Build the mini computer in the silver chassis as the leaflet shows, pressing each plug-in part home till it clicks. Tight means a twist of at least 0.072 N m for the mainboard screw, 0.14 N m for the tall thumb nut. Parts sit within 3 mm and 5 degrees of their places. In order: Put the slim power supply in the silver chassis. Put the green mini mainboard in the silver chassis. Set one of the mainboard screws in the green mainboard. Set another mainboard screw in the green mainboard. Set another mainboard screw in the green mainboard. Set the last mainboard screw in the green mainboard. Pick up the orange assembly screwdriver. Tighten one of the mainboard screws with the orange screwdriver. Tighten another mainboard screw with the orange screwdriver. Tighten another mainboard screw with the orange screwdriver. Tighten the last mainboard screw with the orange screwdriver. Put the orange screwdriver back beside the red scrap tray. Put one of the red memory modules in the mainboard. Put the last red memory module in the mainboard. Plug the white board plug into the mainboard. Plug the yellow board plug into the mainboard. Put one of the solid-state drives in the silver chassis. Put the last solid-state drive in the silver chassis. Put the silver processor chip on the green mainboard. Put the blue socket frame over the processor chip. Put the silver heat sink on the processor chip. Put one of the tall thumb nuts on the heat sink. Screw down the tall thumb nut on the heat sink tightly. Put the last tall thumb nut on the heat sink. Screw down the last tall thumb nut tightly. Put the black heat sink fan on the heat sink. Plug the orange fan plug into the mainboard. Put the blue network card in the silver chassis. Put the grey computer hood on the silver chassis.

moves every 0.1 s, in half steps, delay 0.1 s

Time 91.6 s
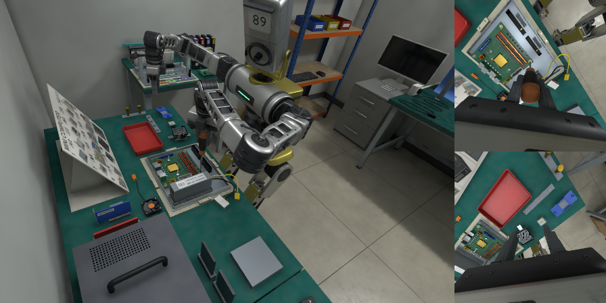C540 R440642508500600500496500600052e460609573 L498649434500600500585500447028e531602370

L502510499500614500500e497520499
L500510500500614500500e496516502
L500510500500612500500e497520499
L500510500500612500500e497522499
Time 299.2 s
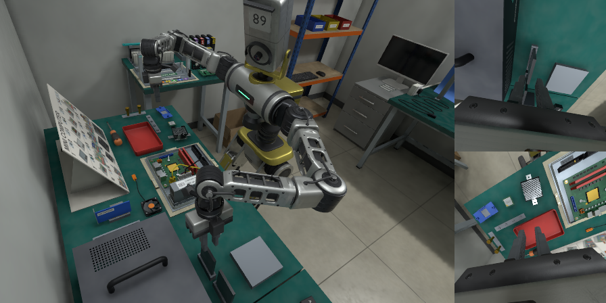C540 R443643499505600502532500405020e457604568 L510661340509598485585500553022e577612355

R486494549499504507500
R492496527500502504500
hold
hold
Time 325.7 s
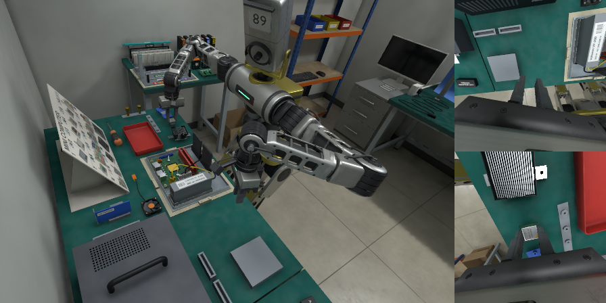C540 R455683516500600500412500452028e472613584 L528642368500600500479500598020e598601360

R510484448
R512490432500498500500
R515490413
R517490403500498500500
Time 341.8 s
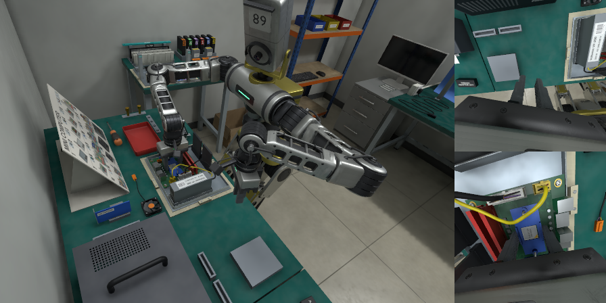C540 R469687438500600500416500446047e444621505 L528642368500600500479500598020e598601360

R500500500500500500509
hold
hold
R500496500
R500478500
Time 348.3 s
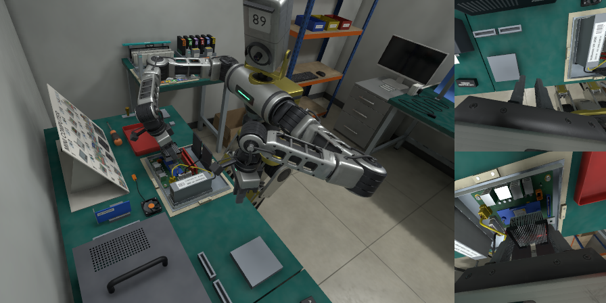C540 R467673442532592521447499585065e444614502 L528642368500600500479500598020e598601360

hold
hold
hold
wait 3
R505502491499500503500
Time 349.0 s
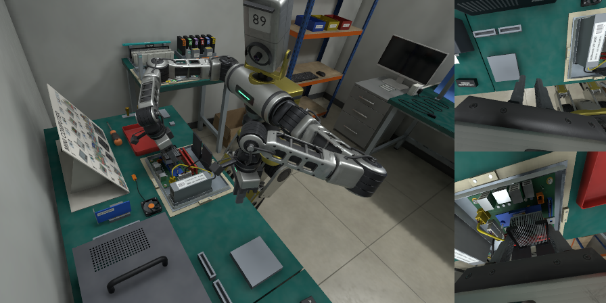C540 R467674442532592521447500585065e444614502 L528642368500600500479500598020e598601360

R512504482497500503500
R514504481
R511502484498500501500
R507500491498500501500
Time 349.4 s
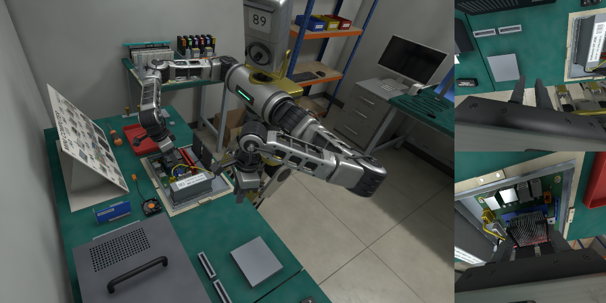C540 R470675439530593519447500585065e445614499 L528642368500600500479500598020e598601360

hold
hold
hold
R500506500
R500514500
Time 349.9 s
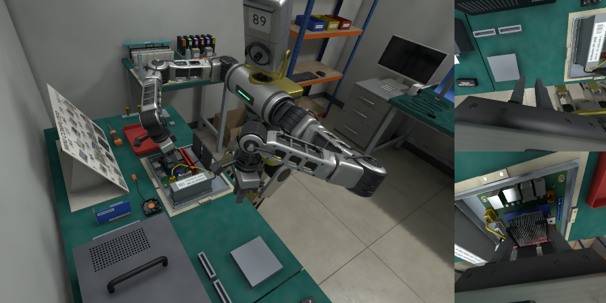C540 R470676438530593519447500585065e445615499 L528642368500600500479500598020e598601360

hold
hold
hold
R500506500
R500512500
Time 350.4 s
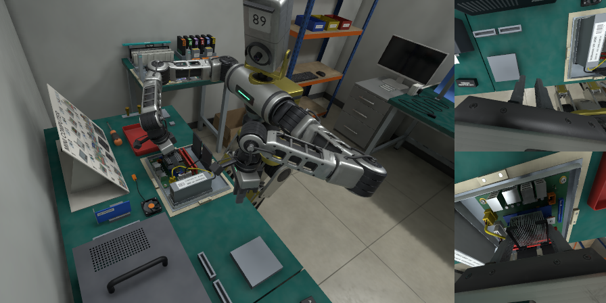C540 R470677438530593519447500585065e445616499 L528642368500600500479500598020e598601360

R500512500
R500508500
R500504500
hold
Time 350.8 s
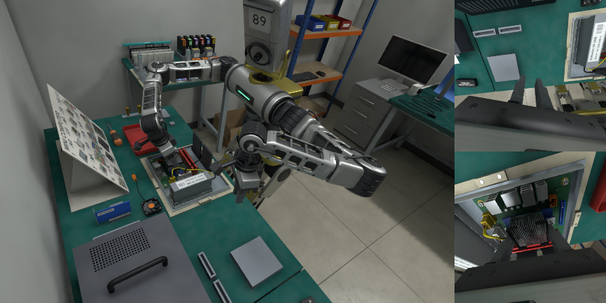C540 R470679438530593519447500585065e445617499 L528642368500600500479500598020e598601360

hold
hold
R500500500501500502511
hold
hold
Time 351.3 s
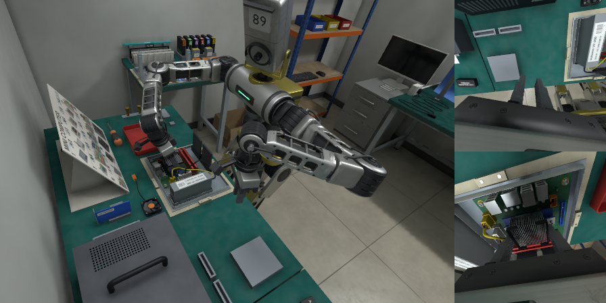C540 R470679438530593519447500585076e445617499 L528642368500600500479500598020e598601360

R500500500
R500496500
R500476500
R500452500
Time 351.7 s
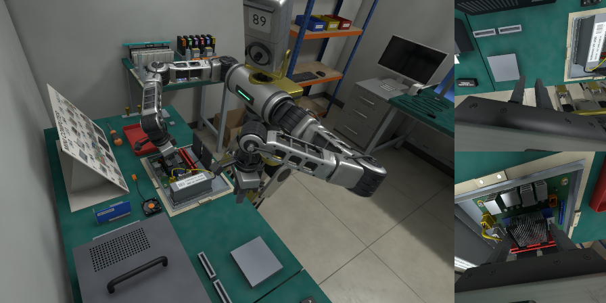C540 R470677438530594519447500585076e445616499 L528642368500600500479500598020e598601360

R496428506498498501500
R490416517498496501492
R474440546496486502500
R457474573493474503492
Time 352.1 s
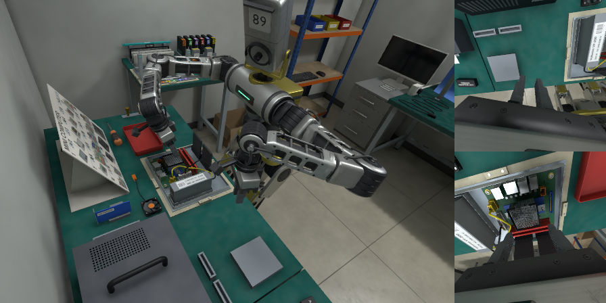C540 R467663443528594519442501582068e444608505 L528642368500600500479500598020e598601360

R447500588492470501500
R446510591493470503492
R447514590493468503500
R447514590491468504492e503500592
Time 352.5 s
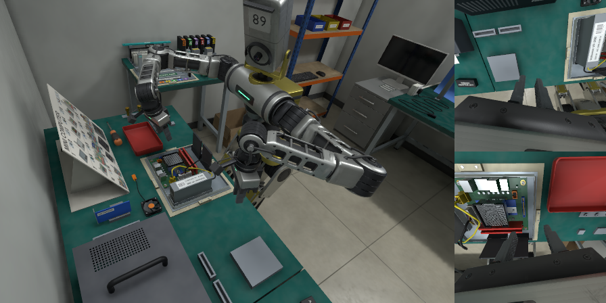C540 R456664462521596518425504566055e441609525 L528642368500600500479500598020e598601360

R447514590491470504500e509502592
R447514590491470504492e516502593
R447514590493468503500
R445514589493468505495
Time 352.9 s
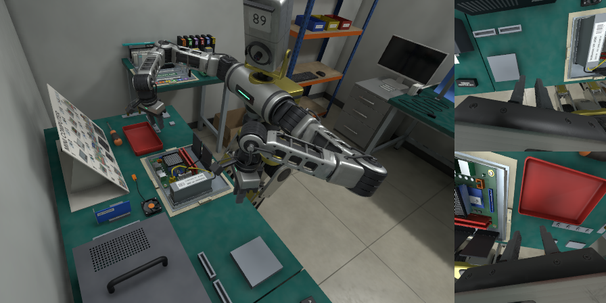C540 R444667482515598515412506547039e444609545 L528642368500600500479500598020e598601360

R445514589492468506500
R447514588491468504500
R447514588491468504500
R447514588491468504500
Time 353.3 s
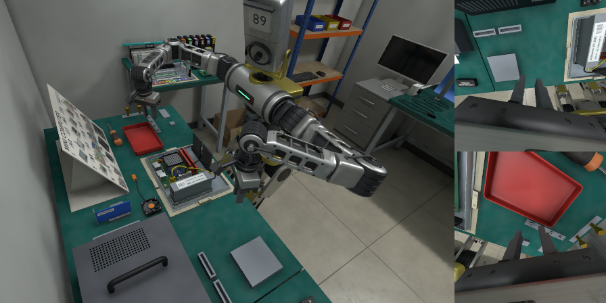C540 R432670501508599511403505524034e452611563 L528642368500600500479500598020e598601360

R447512588491468504500
R447512588493470505500
R448514588493470505500
R448512588491468504500
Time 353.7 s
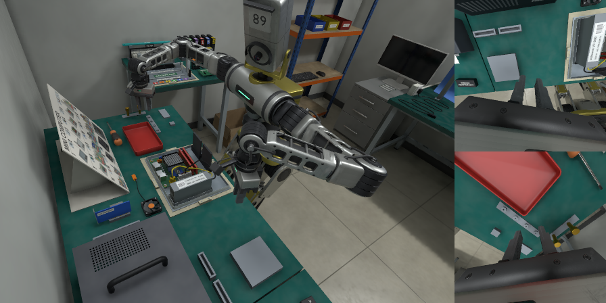C540 R420673521503600506400503501034e462613575 L528642368500600500479500598020e598601360

R451512582491470504500
R455512574493472503500
R467508555495478504500
R478504535497486503500
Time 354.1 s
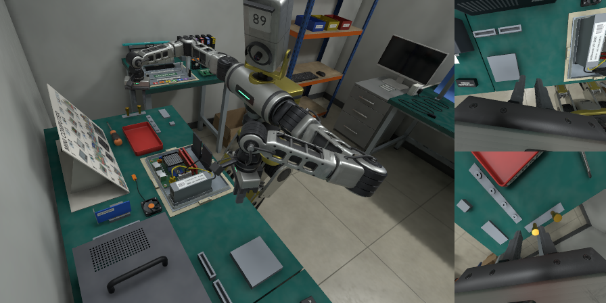C540 R411675536500600500402500481034e467613580 L528642368500600500479500598020e598601360

R490502517
hold
hold
hold
hold
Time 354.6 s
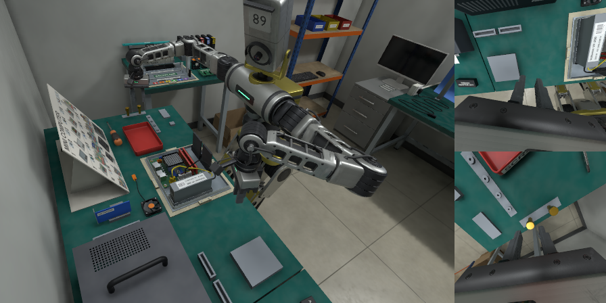C540 R410675539499600500402499479034e468613581 L528642368500600500479500598020e598601360

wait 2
R500520496499500498500
R499538492
R499540494
R500530500
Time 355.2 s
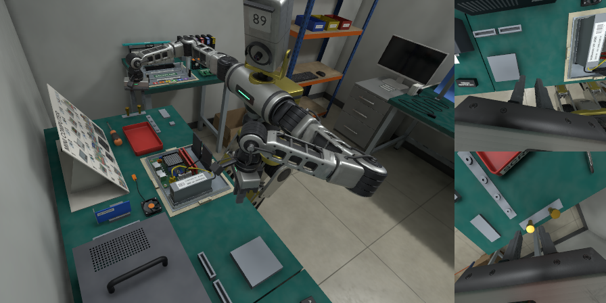C540 R410680538500600500402500479034e467614580 L528642368500600500479500598020e598601360

R501516502
hold
hold
R500500500500498500492
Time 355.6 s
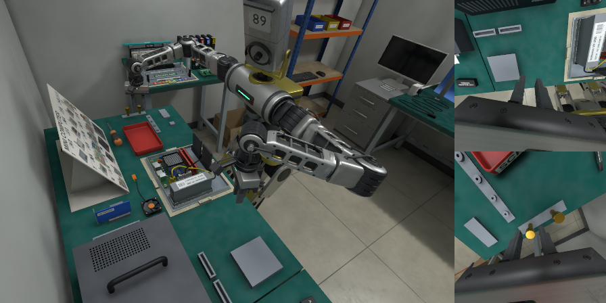C540 R410683538500600500402500479034e467614580 L528642368500600500479500598020e598601360

hold
R500500500500500500492
hold
R500500500500500500492
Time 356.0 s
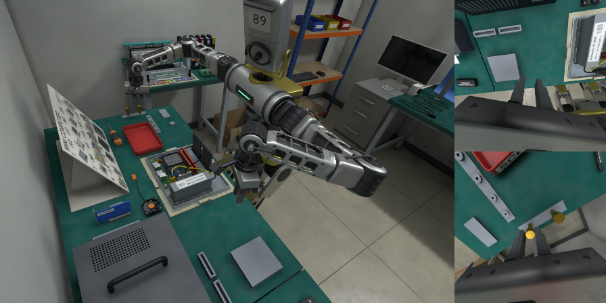C540 R410683538500600500402500478020e467614580 L528642368500600500479500598020e598601360

hold
hold
hold
R500480500500500500492
R501460497
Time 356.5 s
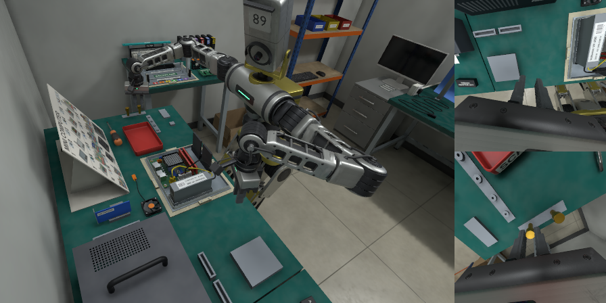C540 R410682538500600500402500478017e467614580 L528642368500600500479500598020e598601360

R505450491501496502500
R509452485502488499500
R515462470502476499500
R527476451500464500500
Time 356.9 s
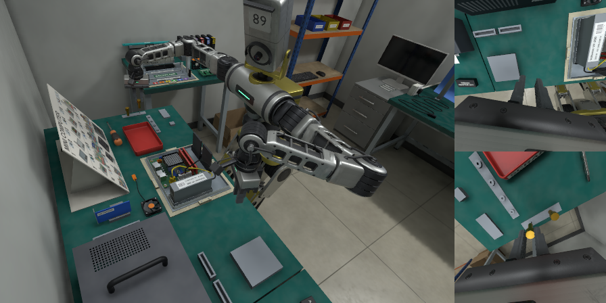C540 R412672534500600501405500469017e467613580 L528642368500600500479500598020e598601360

R538482431500452500500
R545484417499440498500e478490479 Le500502500
R548482410499434498500
R549482407500432500500
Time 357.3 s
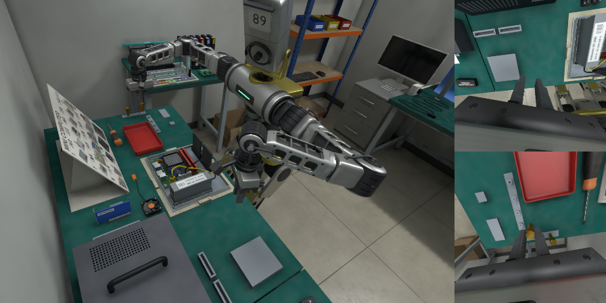C540 R421668517500600500426500432017e463611576 L528642368500600500479500598020e598601359

R554484407500432500500
R552482408499432498500
R552482408499432498500
R551482406499432498500e459488439
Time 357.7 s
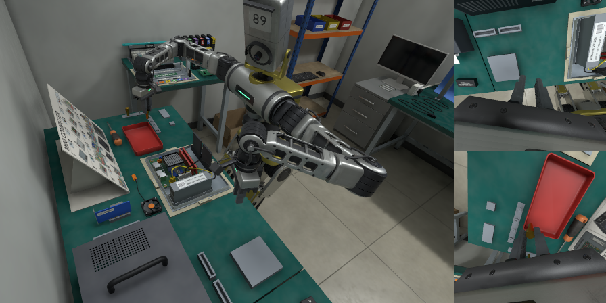C540 R432664497500600501470501405017e454610565 L528642368500600500479500598020e598601359

R551482406499432498500e458484429
R549482407498432501500e462484421
R550482409498432501500
R552482408499432498500
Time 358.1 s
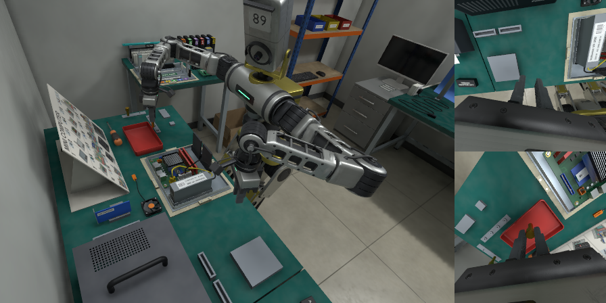C540 R444661477500600500521500402017e446607549 L528642368500600500479500598020e598601359

R551482406499432498500
R549482407500432500500
R550482409498432501500
R552482408498432501500e498484399
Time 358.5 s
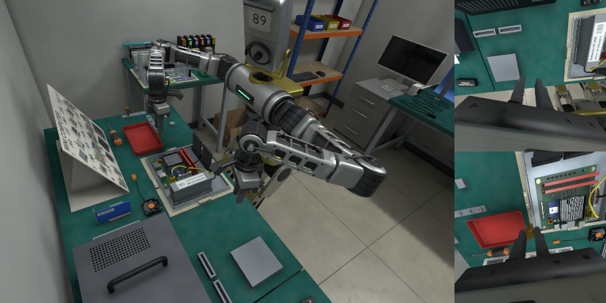C540 R455657457500600500567500426017e441605527 L528642368500600500479500598020e598601359

R552482408500432500500e504484403
R549482407499432498500e512488401
R549482407499432498500
R547490412498436501500
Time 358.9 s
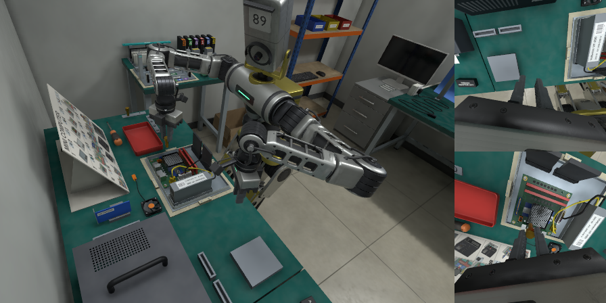C540 R466653436501600501595500469017e444602505 L528642368500600500479500598020e598601359

R536524437498452501500
R520560465498472501500
R507562486500488500500
R503542497
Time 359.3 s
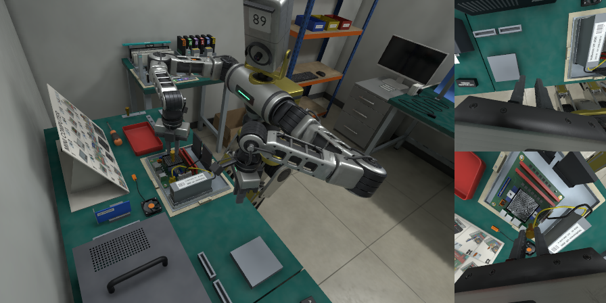C540 R472662427500600500600500493017e447607495 L528642368500600500479500598020e598601359

R500520500
hold
R498500501
hold
hold
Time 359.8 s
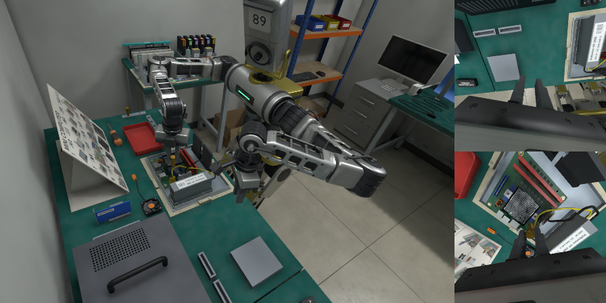C540 R472664427500600500600500493017e447609495 L528642368500600500479500598020e598601359

R500500500
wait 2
R500512500
R503526501
R508530503
R515524504
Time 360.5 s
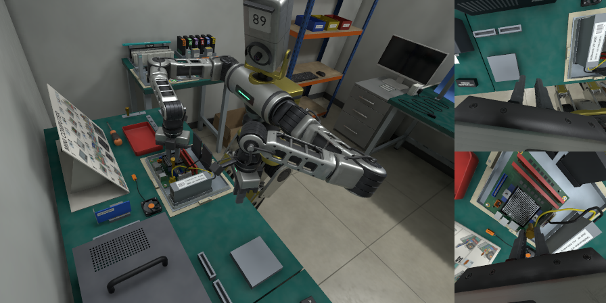C540 R472669427500600500600500493017e447611495 L528642368500600500479500598020e598601359

R518514507
R518506505
R511502504
hold
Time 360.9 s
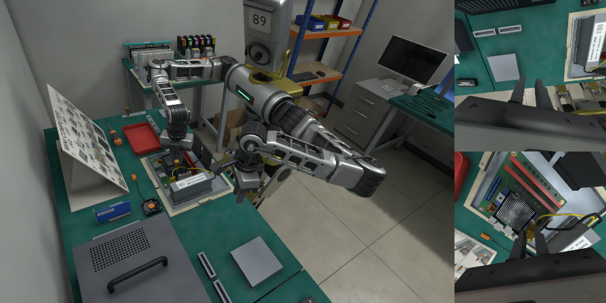C540 R475671428500600500600500493017e447612494 L528642368500600500479500598020e598601359

hold
hold
R502506499
R502510499
R502510499
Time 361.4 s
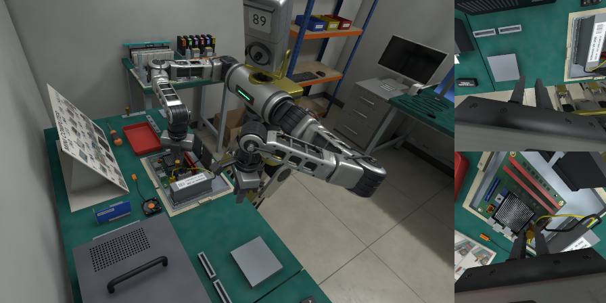C540 R476672428500600501600500493017e447612494 L528642368500600500479500598020e598601359

R501510497
hold
hold
R500500500
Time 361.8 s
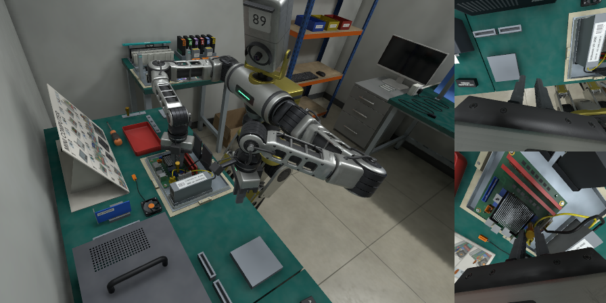C540 R476673428500600500600500493017e447613494 L528642368500600500479500598020e598601359

hold
hold
R500502500
R500506500
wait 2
R499502498500526500500
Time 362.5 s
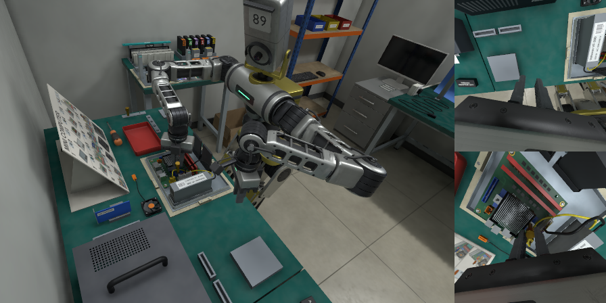C540 R476673428500600501600500493017e447613494 L528642368500600500479500598020e598601359

R499502498500554500500
R499502498498582501500
R499502498498602501500
R499502498500610500500
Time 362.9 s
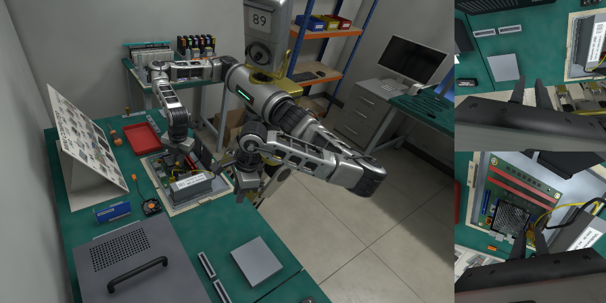C540 R476673428500600500586500450017e447614494 L528642368500600500479500598020e598601359

R499502498500612500500
R499502498498612501500
R499502498500612500500
R499502498500614500500
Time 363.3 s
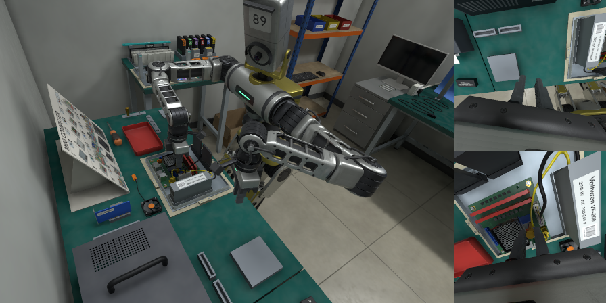C540 R476673428500600500522500402017e447614494 L528642368500600500479500598020e598601359

R500502500501614502500e500496500
R500502500501612502500
R500502500500610500500
R500502500500612500500
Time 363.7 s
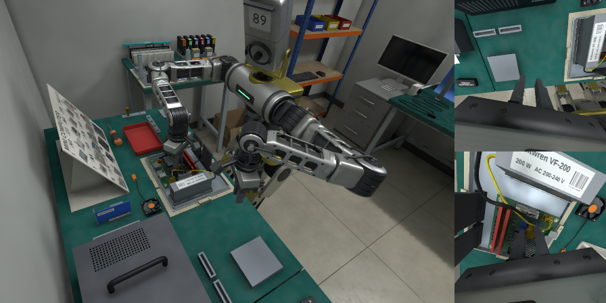C540 R476673428500600500442500419017e447614494 L528642368500600500479500598020e598601359

R500502500500612500500
R500502500500612500500
R500502500500612500500
R500502500500610500500
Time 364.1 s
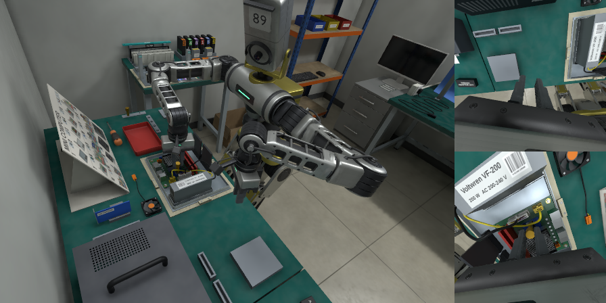C540 R476674428500600500401500489017e447615494 L528642368500600500479500598020e598601359

R501502502500610500500
R501502502500612500500e501498497
R502502499502612499500
R502502499502610499500
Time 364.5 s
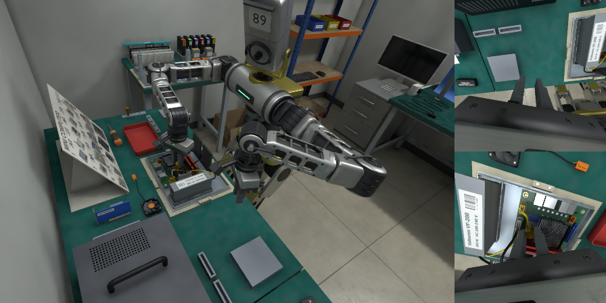C540 R476674428500600500425500566017e447615494 L528642368500600500479500598020e598601359

R502502499500610500500
R502502499500612500500
R502502499500612500500
R502502499500612500500
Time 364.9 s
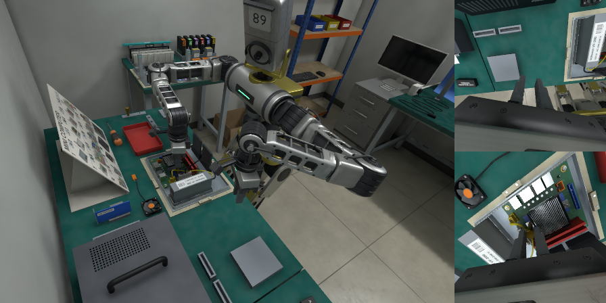C540 R475674428500600500498500600017e447616495 L528642368500600500479500598020e598601359

R502502499500608500500
R502502499500590500500
R501502497500568500500
R501502497500538500500
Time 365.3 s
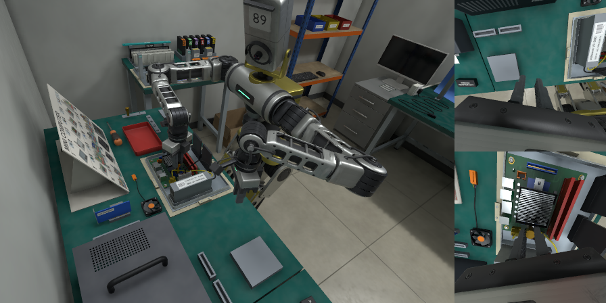C540 R476674428500600500565500576017e447617495 L528642368500600500479500598020e598601359

hold
hold
R501502497500500500510
R501502497500500500508
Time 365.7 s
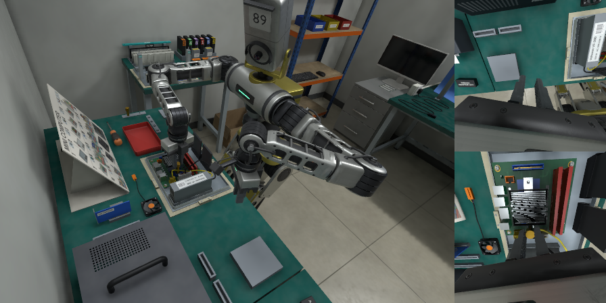C540 R476674428500600500573500568017e447617494 L528642368500600500479500598020e598601359

hold
R500500500500498500500
R500500500500494500500
R500498500500470500500
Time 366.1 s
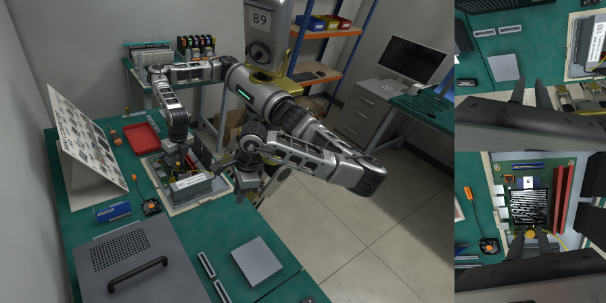C540 R476674428500600500572500569025e447617494 L528642368500600500479500598020e598601359

R501498502500442500500
R501498502500416500500
R498500501500398500500
R498500501500390500500
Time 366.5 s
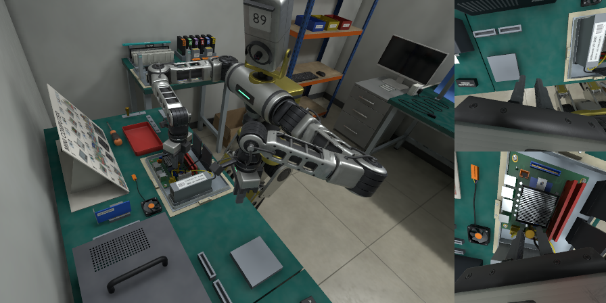C540 R476674428500600500531500595025e447616494 L528642368500600500479500598020e598601359

R500500500500388500500
R500500500500388500500
R500500500500390500500
R500500500500390500500
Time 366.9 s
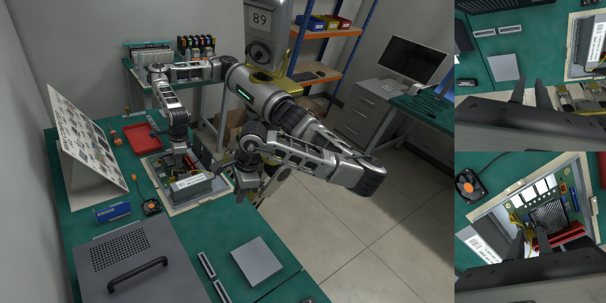C540 R476674428500600500451500587025e447616495 L528642368500600500479500598020e598601359

R500500500500388500500
R500500500500388500500
R500500500500388500500
R500500500500388500500
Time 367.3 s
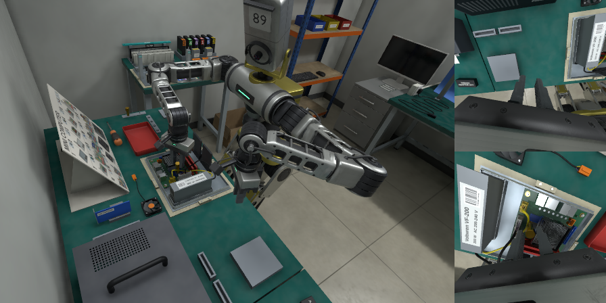C540 R476674428500600500402500522025e447615495 L528642368500600500479500598020e598601359

R500500500500388500500
R500500500500390500500
R500500500500390500500
R499500498500388500500
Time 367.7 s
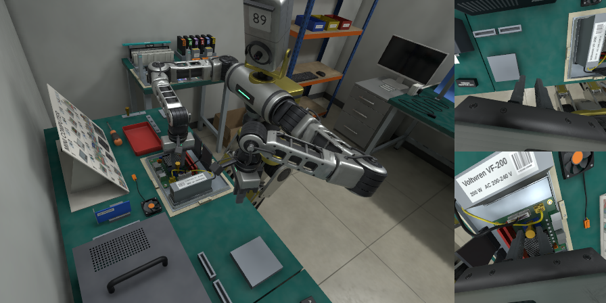C540 R476674428500600500418500443025e447615495 L528642368500600500479500598020e598601359

R499500498500388500500
R500500500500388500500
R501500502500388500500
R500500500500388500500
